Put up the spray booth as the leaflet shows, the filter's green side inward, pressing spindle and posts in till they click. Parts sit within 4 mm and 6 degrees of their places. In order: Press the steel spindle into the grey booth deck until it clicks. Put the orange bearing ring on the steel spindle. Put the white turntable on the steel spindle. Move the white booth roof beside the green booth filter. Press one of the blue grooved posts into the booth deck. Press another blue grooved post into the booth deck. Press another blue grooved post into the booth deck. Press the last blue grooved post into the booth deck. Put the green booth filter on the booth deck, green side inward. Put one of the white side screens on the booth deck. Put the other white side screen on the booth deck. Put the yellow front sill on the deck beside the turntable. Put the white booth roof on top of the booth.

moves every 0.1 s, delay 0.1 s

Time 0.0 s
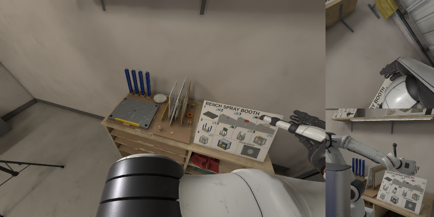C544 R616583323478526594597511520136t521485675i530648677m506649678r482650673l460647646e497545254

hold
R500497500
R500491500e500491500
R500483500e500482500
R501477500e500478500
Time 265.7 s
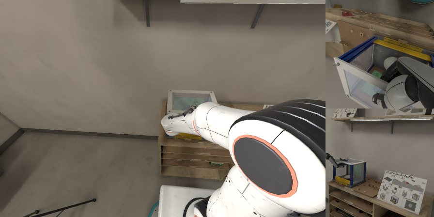C544 R555631388549490586513599504003t521554677i529579678m505577678r482574673l461576655e540533266

Rt500498499i500502499m500502499r500503500l500503500
Rt500493500i500507500m500508500r500509500l500509500
Rt500490500i500511501m500512501r500514500l498514500
Ri500508501r500510499l500510500
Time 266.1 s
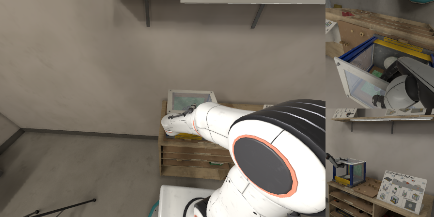C544 R555631388549489586513599505014t521549676i529585677m505583677r482581673l461584655e540533266

Ri501503500r500507500l501507500
Rr500503500
hold
R500500499
R499500496
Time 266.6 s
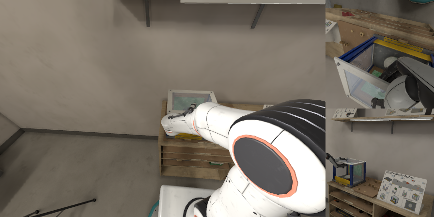C544 R555631388549489586513599505026t521543676i530590678m505591678r482591673l461594655e540533266

R497499491500501500500
R494498486500503500500
R491498481500504499500
R490499477500505499500
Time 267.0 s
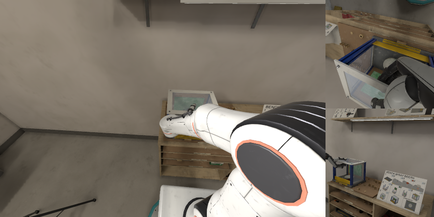C544 R553631385551490585513599504026t521543676i530590678m505591678r482591673l461594655e540533264

R489499475500506500500
R488498474500506500500
R488498473501506500500
R488499472501506500500
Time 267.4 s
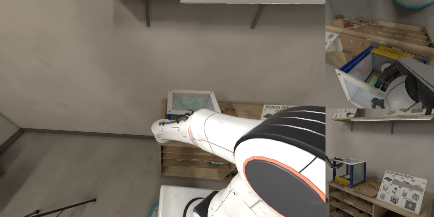C544 R548631374557490581514599502026t521543676i530590678m505591678r482591673l461594655e540533261

R487499472501506499500
R486499468500507499500
R486499467500508500500
R486499469501507500500
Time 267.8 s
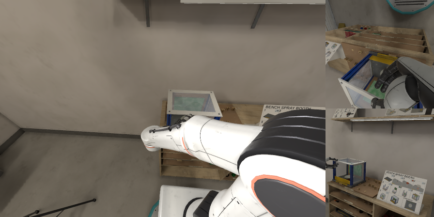C544 R542631361564490576514599501026t521543676i530590678m505591678r482591673l461594655e540533260

R488499474501506499500
R492499481501505499500
R496499489501504500500
R500500495
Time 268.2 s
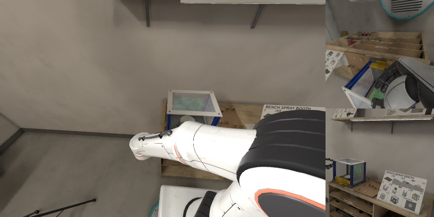C544 R537631349570489571514599501026t521543676i530590678m505591678r482591673l461594655e539533259

R501500498500501500500
hold
hold
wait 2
R501500501
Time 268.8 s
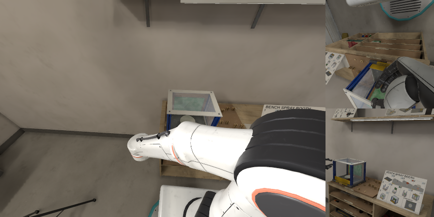C544 R536631348571489569514599500026t521543676i530590678m505591678r482591673l461594655e538533260

hold
hold
hold
hold
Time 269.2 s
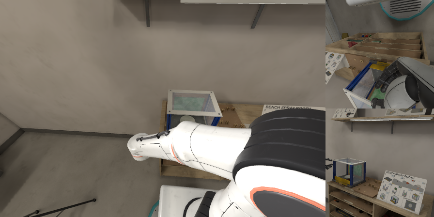C544 R536631348571489569514599500026t521543676i530590678m505591678r482591673l461594655e538533260

hold
hold
hold
hold
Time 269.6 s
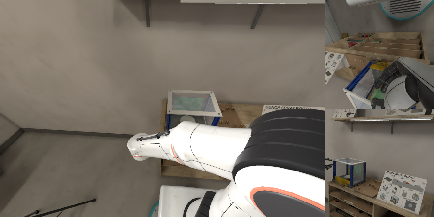C544 R536631348571489569514599500026t521543676i530590678m505591678r482591673l461594655e538533260

hold
hold
hold
hold
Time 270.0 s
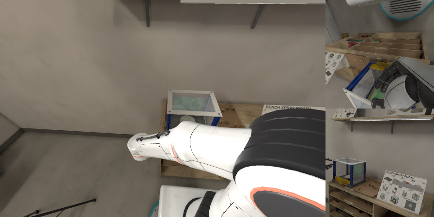C544 R536631348571489569514599500026t521543676i530590678m505591678r482591673l461594655e538533260

done
